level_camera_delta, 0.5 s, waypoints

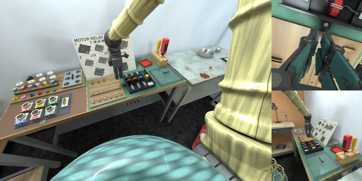R -116 394 493, -1 100 -1, 37 0 -93, 8. Camera 482, 0 74 67, 100 0 0

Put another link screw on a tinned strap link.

R618501581501500499492
